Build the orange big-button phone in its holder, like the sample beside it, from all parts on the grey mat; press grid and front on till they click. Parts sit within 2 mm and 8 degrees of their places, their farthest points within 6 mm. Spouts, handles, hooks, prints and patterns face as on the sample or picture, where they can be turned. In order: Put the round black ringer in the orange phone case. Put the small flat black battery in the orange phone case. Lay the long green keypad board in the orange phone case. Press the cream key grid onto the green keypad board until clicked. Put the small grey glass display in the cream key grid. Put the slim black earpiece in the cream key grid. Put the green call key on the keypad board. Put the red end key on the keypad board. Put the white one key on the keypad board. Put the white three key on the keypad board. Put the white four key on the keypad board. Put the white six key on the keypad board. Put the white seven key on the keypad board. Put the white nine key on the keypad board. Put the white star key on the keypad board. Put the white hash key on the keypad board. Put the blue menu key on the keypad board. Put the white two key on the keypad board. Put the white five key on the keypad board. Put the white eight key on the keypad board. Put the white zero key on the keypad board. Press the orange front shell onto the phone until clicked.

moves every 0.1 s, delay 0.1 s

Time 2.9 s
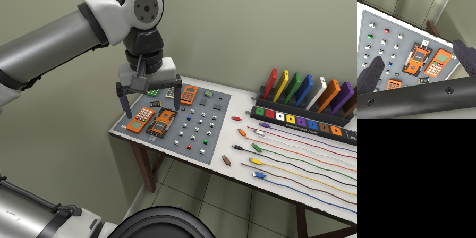C547 R485576326500600500403500475110e417544273

hold
B501497500
B503489500
B506479500
B507473500
B507475500
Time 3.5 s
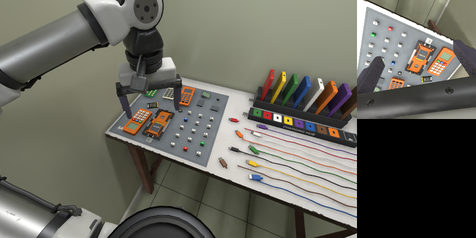C548 R486576327500600500403500476110e416544274

B505484500
hold
hold
hold
hold
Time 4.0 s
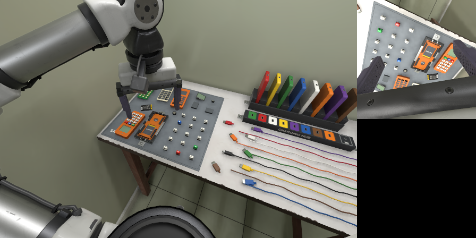C548 R483575326500600500403500475110e416544273

hold
R497497501500504500500
R494494502500509500500
R489488503500514500500
R484482505500516500500e499498495
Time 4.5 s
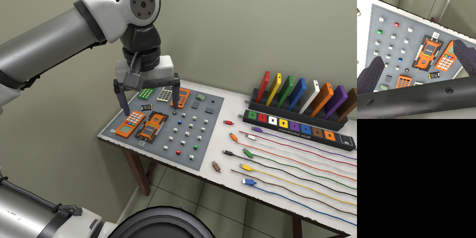C547 R482574326500600500402500482110e416545273

R478475507500517500500e501490489
R474471508500517500500e503484486
R472470508500518500500e503485487
R472470508500518500500e503490493
R476473507500518501500e503493498
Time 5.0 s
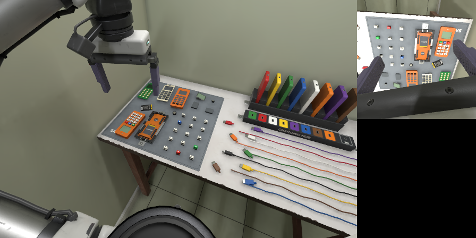C547 R470560330501600500401501513110e416541269

R480478507500517501500e504491497
R486485505500515501500e504488494
R491490503500512500500e503491494
R496495501501507500500e501495496
hold
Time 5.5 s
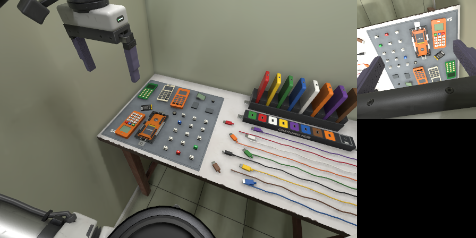C547 R462552332500600500407500536110e418536267

R500500500
hold
hold
R503505503500500500460
R506510508500499500460
R512519516499497500460
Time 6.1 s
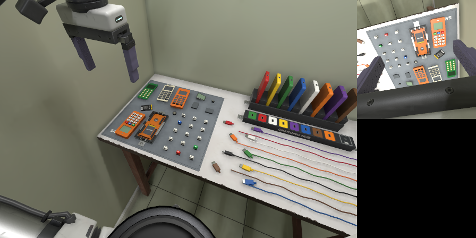C547 R462552332500600501408500538110e418536266

R517527523500493500460
R521534528500490500460
R523537531500487500460e508502524
R524539532500486500466e510501526
R524539532500486500500e511502527
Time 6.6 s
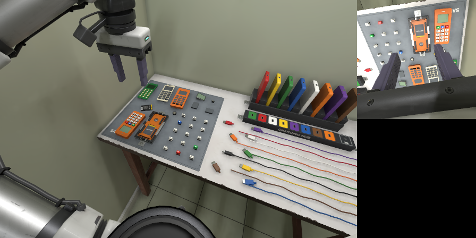C547 R471566344500600500403500526047e420538276

R524539532501486499500
R524539532501486499500
R524539533501486500500
R524538533500486500500e513523538
R524539532500486500500e513528538
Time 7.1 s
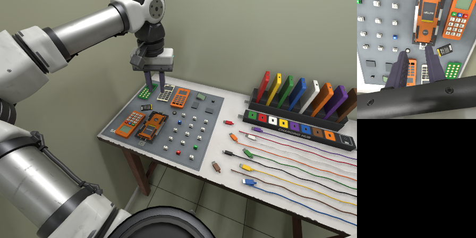C547 R483582358500600500400500505027e428538291

R523540531500486499500
R519540526501486500500
R515538519501486500500
R508530510501488500500
R503520504501490500500
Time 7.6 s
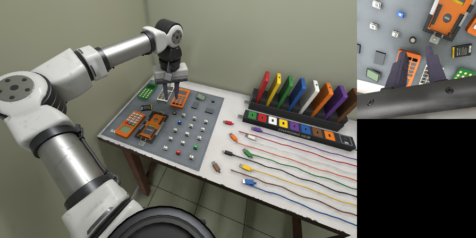C547 R492604373500600499402500480027e433551307

R500510501
R500503500500498500500
R500500500
hold
hold
R500506501
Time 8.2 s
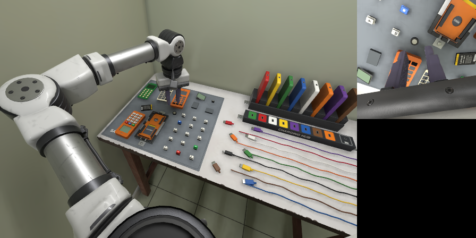C547 R494611375500600500405500469027e434553308

R501513502
R502525503
R503531503
R502529503
R501520502
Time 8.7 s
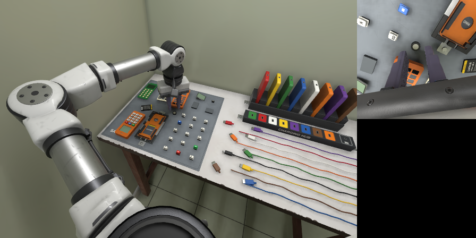C547 R494622376500600500405500469027e434557310

R500510501
hold
hold
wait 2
R500503500
R500506500
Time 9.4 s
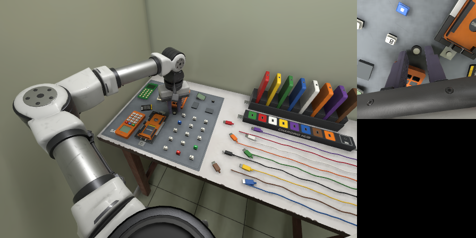C547 R495625377500600500405500469027e434560311

R500508500
R500507500
hold
hold
hold
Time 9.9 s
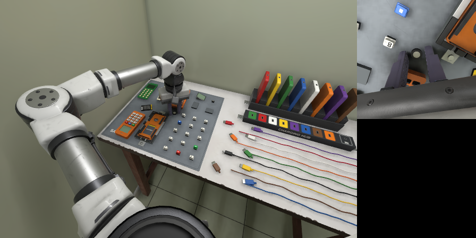C547 R495628377500600500405500469027e434562311

R500500500500500499486
hold
hold
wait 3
R500499500
R500496500
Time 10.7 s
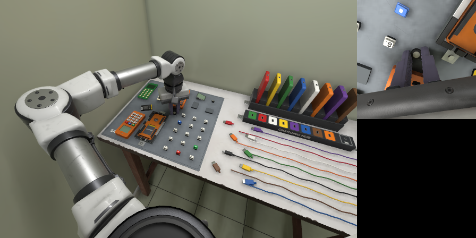C547 R495628377501600500405501469016e434562311

R499492500
R498487499
R494484496500498501500
R487482491500494501500
R480486486500490500500
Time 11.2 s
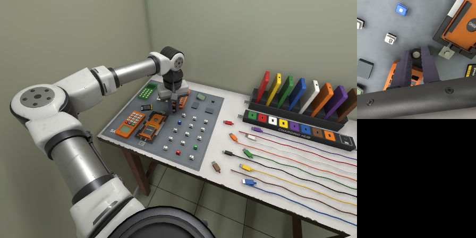C547 R494624376500600500405500468016e433559310

R474492482500486499500
R472498481500484500500
R473500482500483500500
R477503484500483500500
R481505487500483500500
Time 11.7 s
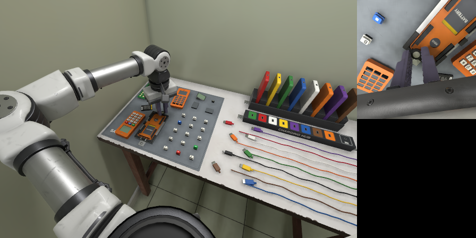C547 R482620368500600501415501447016e424556298

R487507491499485500500
R494506496499487500500
R498505499500491500500
hold
hold
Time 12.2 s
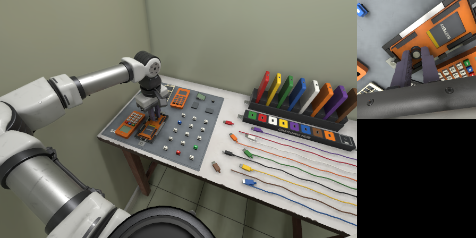C547 R476622364500600500431500428016e421555293

hold
R500504501
R500507502500499501500
R500507501
R500505501500500500510
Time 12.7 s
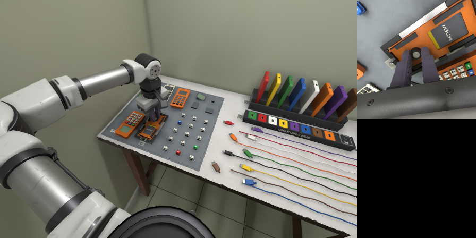C547 R476624364500600500432500427016e421556293

R500502500500500500507
hold
R500500500500500500500
hold
hold
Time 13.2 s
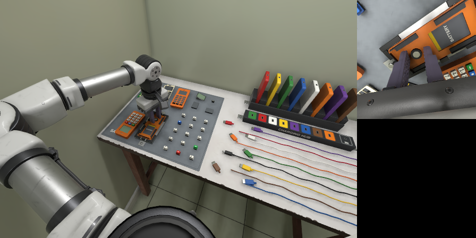C547 R476625364499600500432500427024e421556294

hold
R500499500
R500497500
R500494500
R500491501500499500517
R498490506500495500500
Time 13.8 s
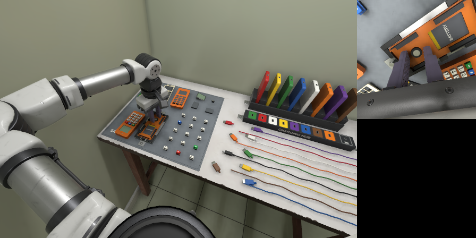C547 R476624364500600500432500427023e421556293

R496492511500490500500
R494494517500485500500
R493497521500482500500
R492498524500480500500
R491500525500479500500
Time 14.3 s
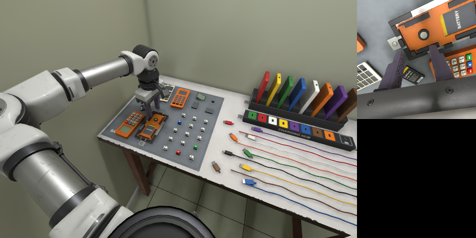C547 R474620371500600500447500415040e424554296

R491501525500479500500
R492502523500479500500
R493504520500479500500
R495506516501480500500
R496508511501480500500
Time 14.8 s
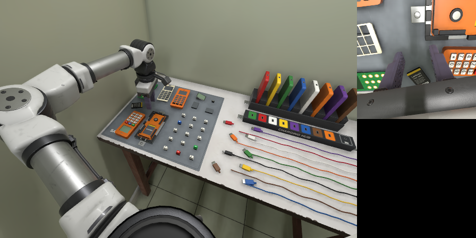C547 R469621383500600500485500401040e428555303

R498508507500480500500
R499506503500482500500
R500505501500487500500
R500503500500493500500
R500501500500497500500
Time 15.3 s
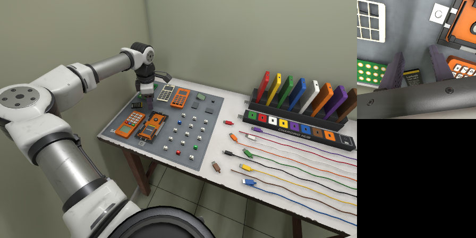C547 R468625386500600500514500401040e430556305

hold
hold
R495499502
R488498504
R478499507
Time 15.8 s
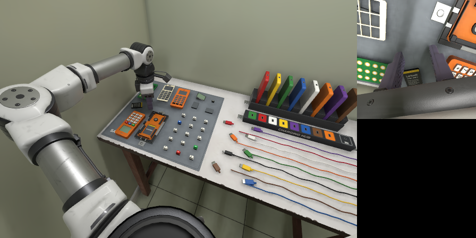C547 R467624386500600500515500401040e430556305

R472501509
R475502508
R483502506
R492501503
R496501501501501501500
